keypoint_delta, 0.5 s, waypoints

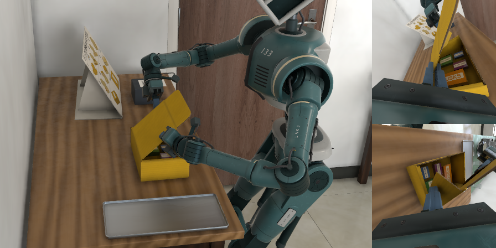R -65 858 1732, 17 75 -65, 18 -67 -72, 0. L -33 829 1518, -45 25 86, 66 74 14, 6. Base. Camera 976, 2 46 89, 100 -4 0

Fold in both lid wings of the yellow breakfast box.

R506469524494503504495504504 L503509502493494498503501500 B500500500
